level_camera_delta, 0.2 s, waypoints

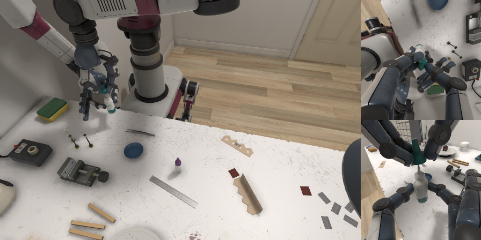R -250 482 514, 62 21 -76, -78 0 -63, 21, tips 0 -20 144, 23 86 142, 0 18 146, -23 86 142. L -250 413 512, -3 100 -4, -60 -5 -80, 14, tips 0 17 145, 23 -4 146, 0 -15 146, -23 -79 145. Camera 588, -1 75 67, 100 1 0

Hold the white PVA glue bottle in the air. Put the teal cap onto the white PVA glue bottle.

R500500500500500500486t500516494i500500500m500475489r500500500 L501510501495500503486t500495499i500502500m500506498r500501500
